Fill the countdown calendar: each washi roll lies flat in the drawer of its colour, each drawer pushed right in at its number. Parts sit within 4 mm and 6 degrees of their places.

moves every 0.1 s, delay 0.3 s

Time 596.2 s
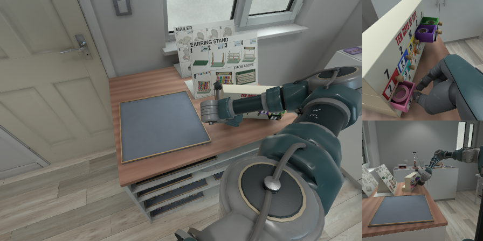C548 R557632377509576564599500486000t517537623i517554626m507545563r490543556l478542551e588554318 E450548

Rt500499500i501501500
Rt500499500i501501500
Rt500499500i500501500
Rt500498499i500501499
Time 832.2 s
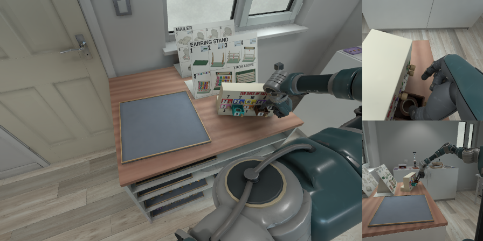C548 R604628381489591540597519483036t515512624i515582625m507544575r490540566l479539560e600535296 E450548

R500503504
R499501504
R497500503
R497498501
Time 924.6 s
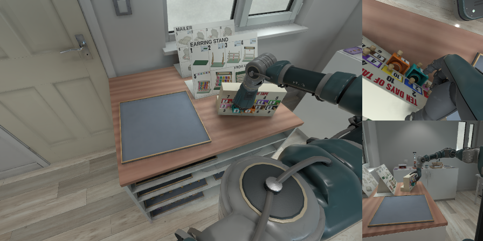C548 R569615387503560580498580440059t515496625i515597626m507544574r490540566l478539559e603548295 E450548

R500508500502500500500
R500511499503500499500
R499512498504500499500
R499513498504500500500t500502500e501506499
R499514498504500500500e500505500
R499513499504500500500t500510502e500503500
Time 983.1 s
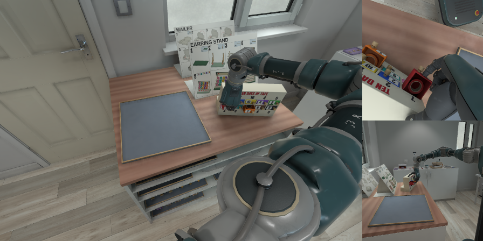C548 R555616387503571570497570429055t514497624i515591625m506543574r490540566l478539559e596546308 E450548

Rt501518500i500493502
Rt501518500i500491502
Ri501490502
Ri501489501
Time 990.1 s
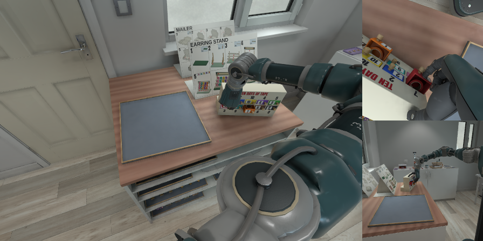C548 R556616389503560580498580440045t515505624i515588625m506543574r490540566l479539559e598545304 E450548

Rt502524498i501491500
hold
R499504500500500499500t502525497i501491500
R499505500502500499500
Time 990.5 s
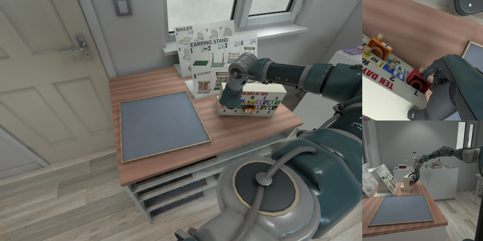C548 R556616389503560580498580440043t514507624i514587625m506543574r490540566l479539559e598544304 E450548

R499505501504500500500t502525497i500491500
R500506501505500500500t502526497
R500506500504500499500i501490500
hold
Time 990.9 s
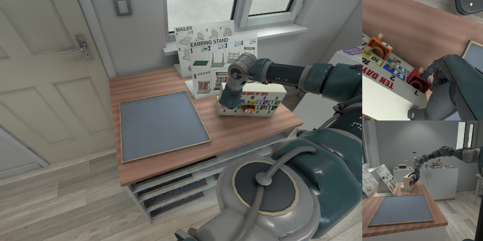C548 R556615389503559581498581441042t515508624i515585625m506543574r490540566l479539559e598544304 E450548

hold
Rt503526496
Rt502527496
R500504500500500500500
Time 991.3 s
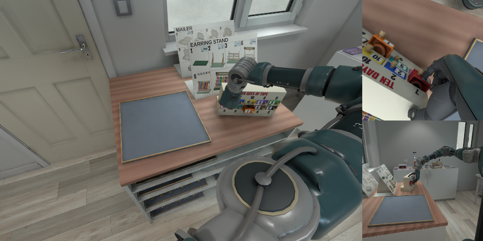C548 R556616390503554584498584446041t515508624i515584625m506543574r490540566l479539559e599544303 E450548

R500505500502500500500t503527496
R500506500504500499500
R500506501505500499500
R500506500504500499500t503527496i500491500
Rt503527496
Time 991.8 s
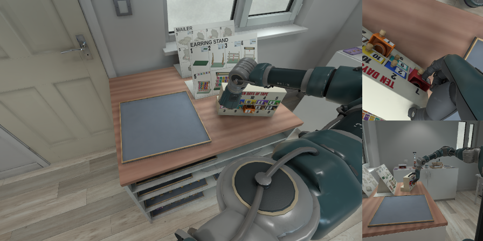C548 R556616390503551586498586449039t515509624i515584625m506543574r490540566l479539559e599544303 E450548

hold
Rt504527496
Rt504527497
R500505500501501500500i501492500
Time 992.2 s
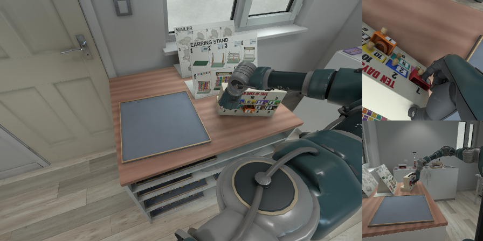C548 R556616391503547588499588453039t515510624i515583625m506543574r490540566l479539559e600544302 E450548

R500505501504501500500t504527497
R500506501506500500500t505527496
R500506502507500499500t505526496
R500506502507500499500
R500506502507501499500
R501506501507501500500t504525496
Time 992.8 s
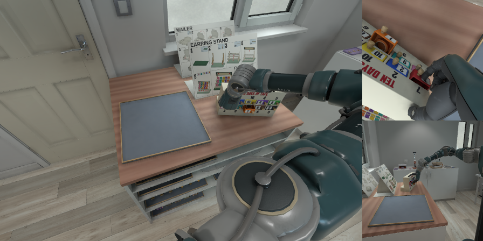C548 R556616391504542591498591458038t515511625i515583626m506543574r490540566l479539559e600543301 E450548

R501506502508500500500
R500506501507500500500t504524496i500494499
hold
Ri500495500
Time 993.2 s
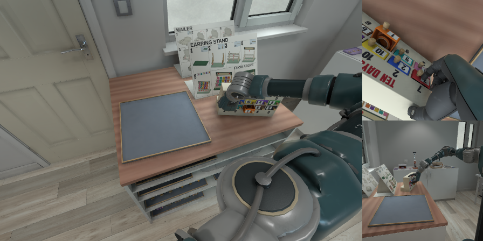C548 R556616392504532595499595468036t516511625i515582626m506543574r490540566l479539559e600544301 E450548

Rt504524496i500496500
Rt504523496
R501503501498500500500i500497500
R501502501493500500500e498500503
R501498501490501500500t504521497i500499500
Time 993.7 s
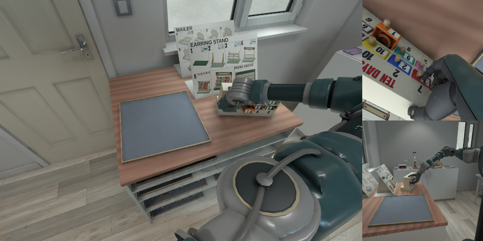C548 R555617392504526596499596474036t516511625i515581625m506543574r490540566l479539559e601544300 E450548

R501494500489501500500t504519497i500501500
R501491500489501501500t503517498i499505500
R501490498490500501500t503513498i500505500
R500491497492500500500t503508499
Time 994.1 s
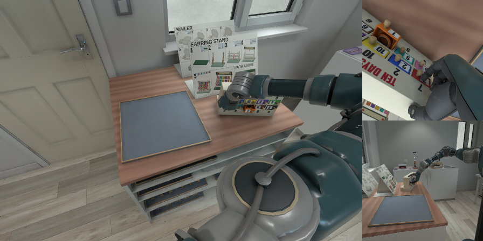C548 R556615392504533594499594467033t516514624i515579625m506543574r490540566l479539559e600543301 E450548

R500495497495500500500t502502500
R499498498t501497501
Rt500493501
Rt498489501
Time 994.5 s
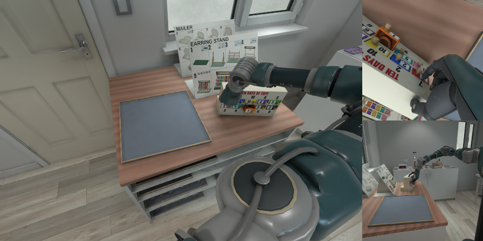C548 R556612391504546589499589454024t518525623i515585625m506543574r490540566l479539559e600542300 E450548

Rt497488501
Rt497490500
R499499499
hold
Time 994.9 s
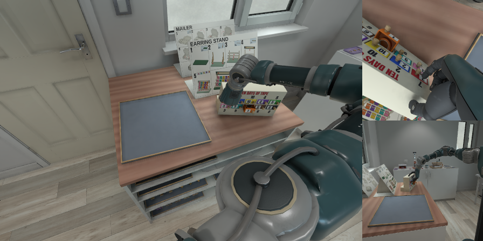C548 R556611391504547588498588453031t518519624i515585625m506543574r490540566l479539559e599542301 E450548

hold
hold
R499497496
R499495493
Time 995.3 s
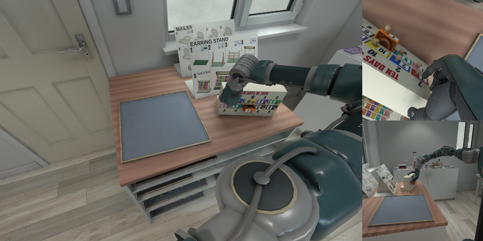C548 R555611391504547588498588453041t516509624i515585625m506543574r490540566l479539559e599542301 E450548

R500492487500499499500
R502490484498497499500t500505500i500497500
R508493485495493497500t500510500i500491500
R514497488493490495500t500513500i500488500
R517501491492488493500t500511500i500488500e503497493
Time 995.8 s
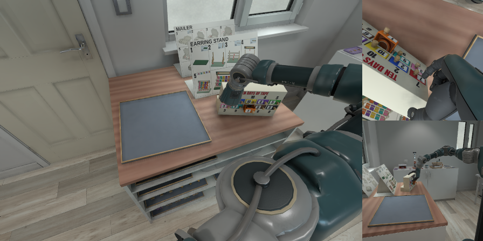C548 R555609388503547588499588453041t516509624i515585625m506543574r490540566l479539559e600541298 E450548

R519502492491486492500t500509500i500490500e502498495
R519502492491486492500t500503500i500495500
R520503492491486491500t500502500i500496500
R519503493492486490500t500499500i500499500
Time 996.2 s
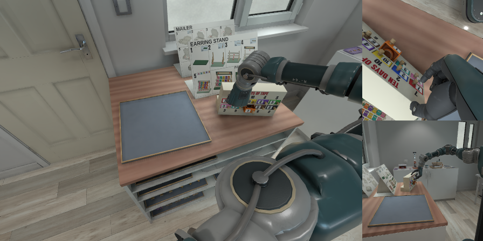C548 R560608383496555583511583445022t515521624i515573625m506543574r490540566l479539559e602539294 E450548

R519503494492486490500t500506499i500492498m500500499r500500499
R520503494492487489500t500501500i500499500m500500501r501500500
R521503494493487489500t500504499i500496499m500501500
R521503495494487488500t500509498i501491498m500500498r500501498l500500498
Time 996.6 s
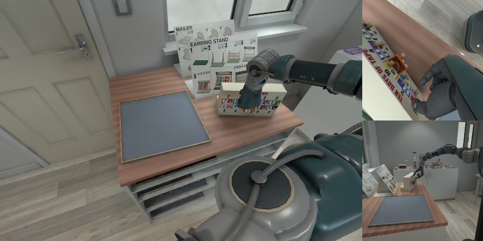C548 R568610380487566574533573440016t515525624i516567626m506543574r490540566l479539559e603537292 E450548

R521504495495487488500t500500501i500502501m500500501r499500500l500500501e499497501
R521504496496487487500i499505501m500500501r500500501l500500501
R521504497497487487500
R521505497497487486500t500498500
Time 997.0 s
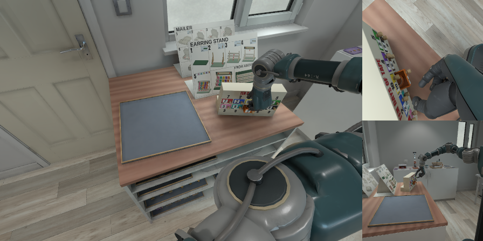C548 R577612378485576563555560442007t515530623i516561624m506544573r490540565l479539559e602534292 E450548

R522505498498487486500
R522505499499488486500
R522505500500488486500
R523506501501488486500
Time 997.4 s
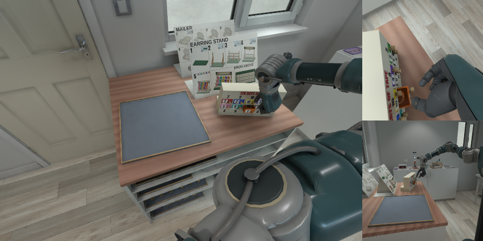C548 R587615376488582556576544452012t515528625i515565625m506544574r490540566l479539560e601532291 E450548

R524506503502488486500e499498501
R524506505503488486500e500501501
R523506506504488486500
R523507507506488487500
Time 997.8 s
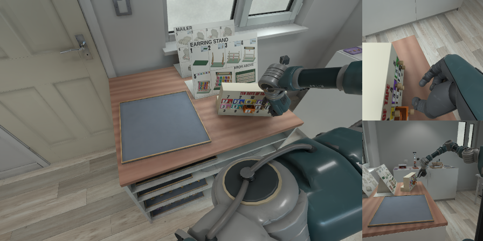C548 R597617376494584554590527467012t515528624i515565625m506544574r490540566l479539560e600528292 E450548

R522507508507489488500
R518506507506491490500
R512504506504494492500
R505502503502497496500
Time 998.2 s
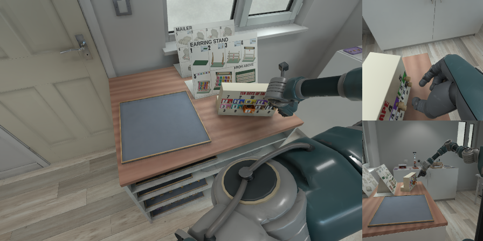C548 R608620379500581559598510485012t515527624i515565625m506544574r490540566l479539560e600528292 E450548

hold
hold
R499499500
R499500502
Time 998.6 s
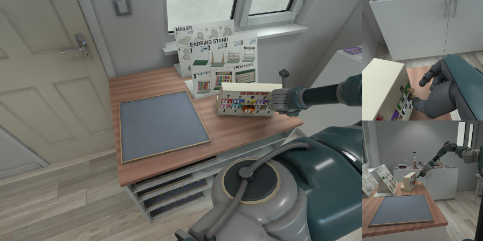C548 R614622382503577564600500495012t515528624i515565625m506544574r490540566l479539560e600530293 E450548

R499501504
R499502506
R499502507
R499502507t500503500i500498500
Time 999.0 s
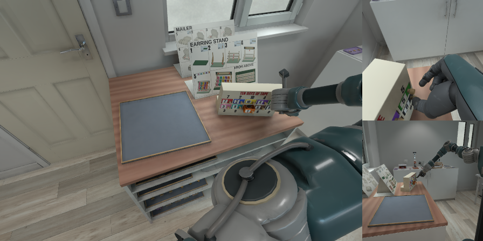C548 R614622383503577564600500495012t515528624i515565625m506544574r490540566l479539560e600530294 E450548

R499501505t500505500i500496500
R499500503t500505500
Rt500504500i501496500
R499500500t500504500i501496500
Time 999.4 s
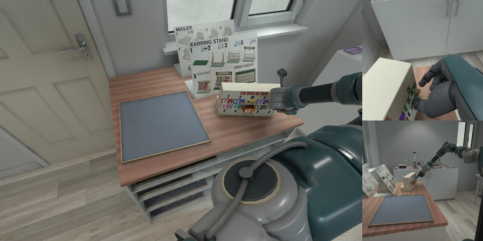C548 R614623386503577564600500496010t515529624i515565625m506544574r490540566l479539560e599532296 E450548

Rt499504500i500496500
Rt500504500i500496500
Rt500499500
Rt501510497i502491497m500500499r500500499l500500499
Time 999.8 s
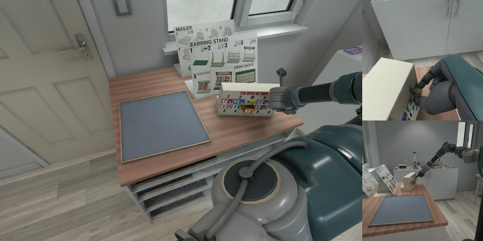C548 R614623387503577564600500495003t515534624i516559625m506544574r490540566l479539560e599532297 E450548

Rt502520492i503481492m500500497r500500497l500500497
Rt503528487i505475487l501500497
Rm500500497r500500497
Rt503527488i505475488m500500497r500500497l501501498
Rm500500497l500500498
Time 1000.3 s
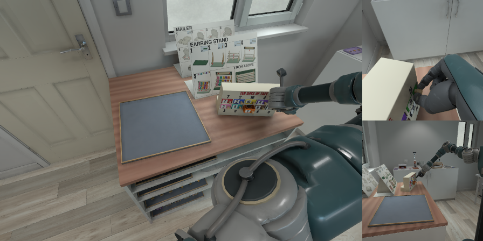C548 R614624387503577564600500495000t515536624i516557625m506544572r490540564l479539558e599532297 E450548

Rm500500497r500500497l500500498
Rm500500497l500500498
R499500498m500500497r500500497l500501498
R499500497
Rm500500497r499501498l500501498
hold
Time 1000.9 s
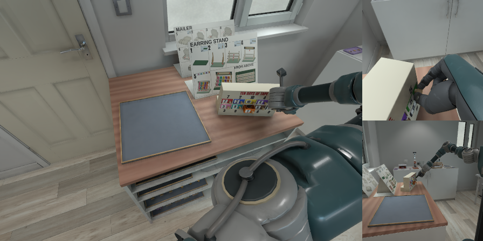C548 R614623387503577564600500495000t516537624i516556625m506544567r491540560l479540554e599532297 E450548

hold
R499500497m500501499r500501499l500501499
hold
hold
R500499497t502527488r500502499
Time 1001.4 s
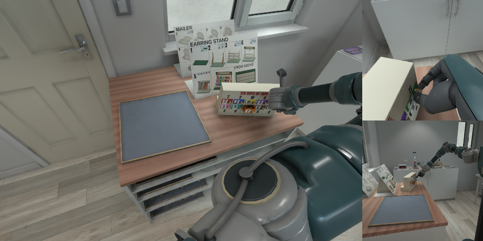C548 R614624386503577564600500495000t516537624i516557625m507544564r490541557l478541552e599532296 E450548

hold
hold
hold
R499500497
hold
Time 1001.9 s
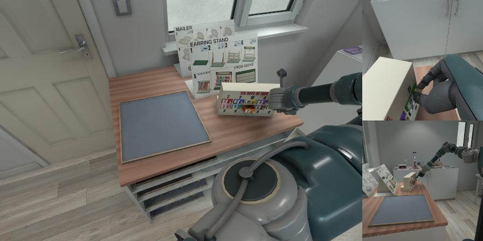C548 R614624386503577564600500495000t516537624i516557625m507545563r490543556l478542551e599532296 E450548

R499499495
R500499494
R500500493
R500500493
R499499494
R500499495
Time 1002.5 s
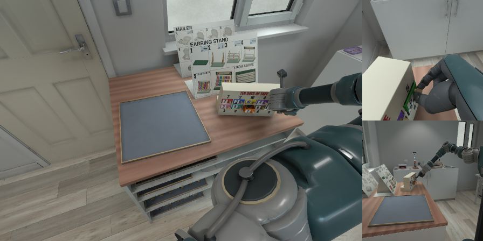C548 R614624385503577564600500495000t516537624i516557625m507545563r490543556l478542551e600531295 E450548

hold
hold
hold
R499500497
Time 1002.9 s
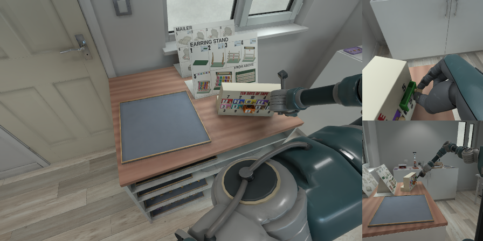C548 R614624383503577564600500495000t516537624i516557625m507545563r490543556l478542551e600531295 E450548

hold
R499500495
R499499494
R499499493
R500499494
R500499494
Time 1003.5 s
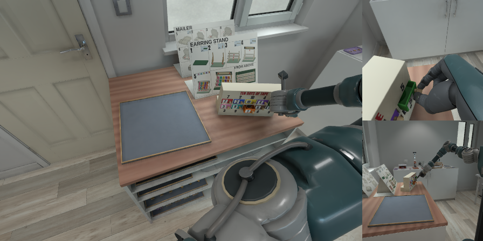C548 R614624382503577564600500495000t516537624i516557625m507545563r490543556l478542551e600531294 E450548

R500499494
R500499494
R499500495t501526488i505474487
R499500496
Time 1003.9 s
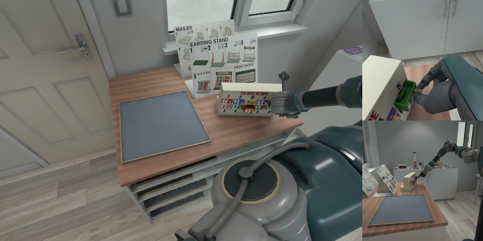C548 R613624381503577564600500495000t516537624i516557625m507545563r490543556l478542551e600530293 E450548

hold
hold
hold
R499499497
hold
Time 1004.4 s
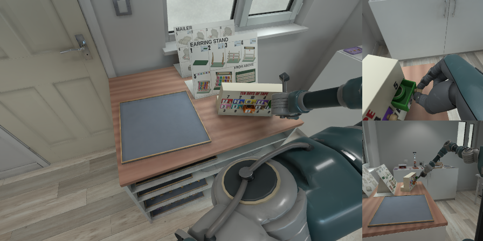C548 R613624379503577564600500495000t516537624i516557625m507545563r490543556l478542551e600530293 E450548

R500499495
R500499494
R499499493
R499499493
R499500493
R500500493e502503497
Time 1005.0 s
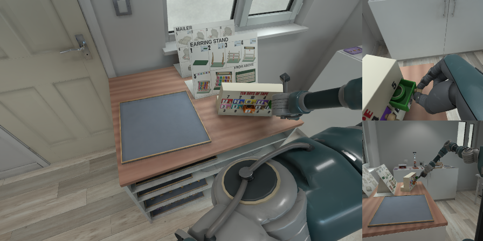C548 R613624378503577564600500495000t516537624i517557625m507545563r490543556l478542551e600529292 E450548

R500499493
R500499493
R499499494
R499499495
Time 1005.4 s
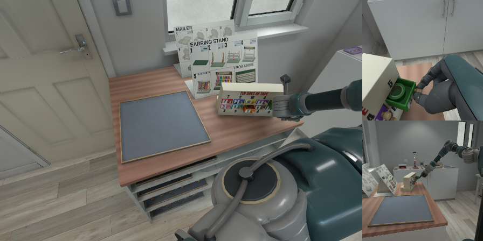C548 R613624376503577564600500495000t516537624i517557625m507545563r490543556l478542551e601529290 E450548

hold
hold
hold
Rt500514495i502486494
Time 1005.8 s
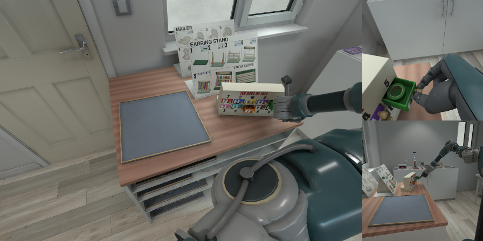C548 R613624375503577564600500495000t516537624i517557625m507545563r490543556l478542551e601529289 E450548

Rt501500500i500499500
Rt500499500i500501500
Rt500499500i500501500
Rt500499500i500502500
Rt500498500i500502500
Rt499493500i499507500m500498503r500498504l500499503
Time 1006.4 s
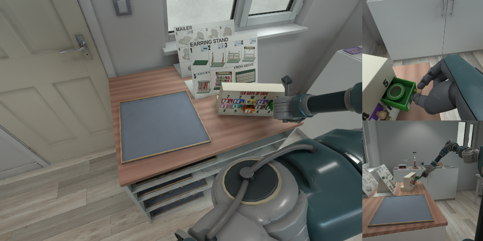C548 R613624375503577564600500495003t516534624i516559625m507545563r490543556l478542551e601529289 E450548

Rm500499503r500499503
Rm500499507r500498507l501498506
Rm500500505r500499504l500499503
Rr500500504l500500503
Rm500500502r500500502l500500502
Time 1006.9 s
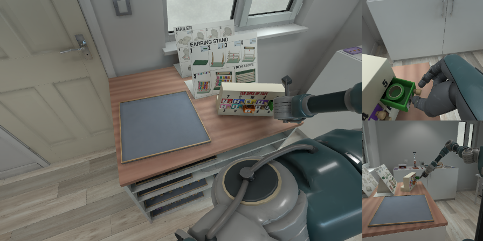C548 R613624374503577564600500495010t515529624i516564625m507544565r490542559l478541553e601529289 E450548

R499498499m500500502r500500502
R498494498m500500502r500500502
R498489497m499500502r500500502l501500501
R499484496m499500502r500499501
R500485498498500501500t500495500i500506500
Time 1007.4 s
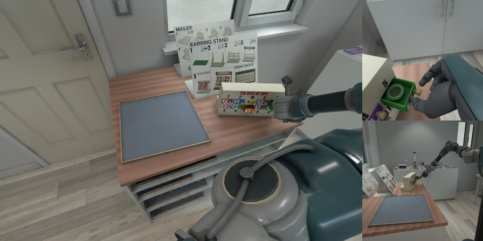C548 R613623374503577564600500495013t515527624i515566625m507543571r490541564l478540558e601529289 E450548

R501489502495501504500t500489500i500511500m500500501l500499501
R503493506493502506500t500486500i499514500
R504496509492503507500
R504497510491503507500i500505500
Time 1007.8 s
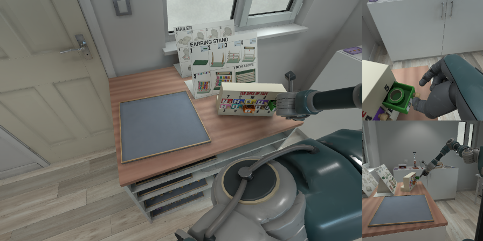C548 R613618373503578563600501495015t515526624i515568625m506543573r490540566l479540559e601525286 E450548

R503498510490503507500
R503497510490503507500
R503498509491504507500e498507512
R503498507493503506500
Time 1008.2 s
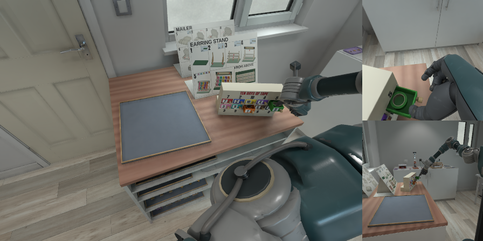C548 R615617376497584553599509491035t515513624i515581625m506543574r490540566l479539560e599521289 E450548

R501499505495502505500
R500499502
hold
R499499499500500500500
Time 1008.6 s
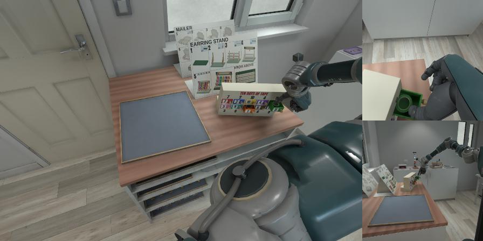C548 R617616380491590542597517484035t515512624i515581626m506543574r490540566l479539560e597523293 E450548

hold
hold
Re502506501
Re507514497
Re510519493
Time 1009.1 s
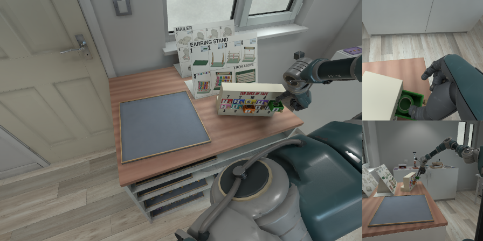C548 R617616381489591540597519483035t515512624i515581626m506543574r490540566l479539560e597523294 E450548

R500500499e511523492
Re510524494
Re509524494
Re508524494
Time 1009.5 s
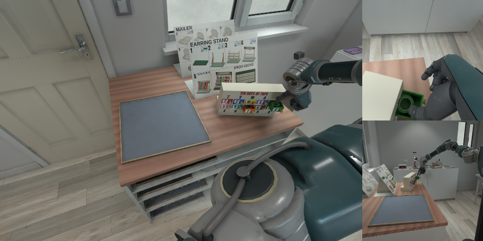C548 R617616381489591540597519483035t515512624i515581626m506543574r490540566l479539560e600527292 E450548

Re507525495
R498500499e506524495
Re503516499
hold
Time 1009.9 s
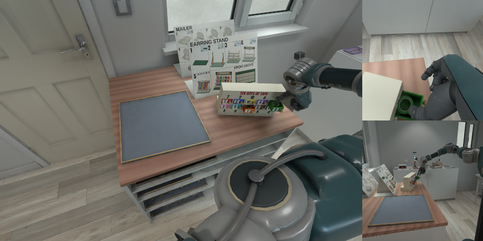C548 R617616381489591541597519483035t515512624i515581626m506543574r490540566l479539560e604536288 E450548

hold
R500504503
R501509507
R502512508
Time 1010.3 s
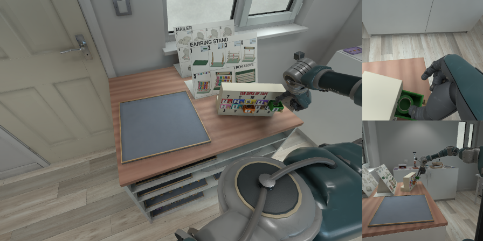C548 R617616381489591541597519483035t515512624i515581626m506543574r490540566l479539560e606542285 E450548

R502511506
R503510504
R502510503
R501507500
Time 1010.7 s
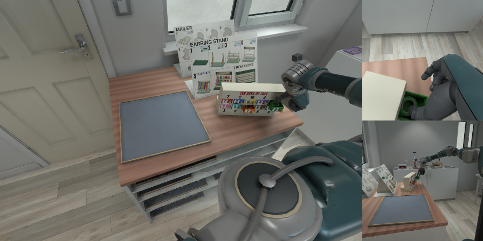C548 R618619383489591540597519483035t515512624i515581626m506543574r490540566l479539560e605543288 E450548

R500504497
R500501495
R499499495
hold
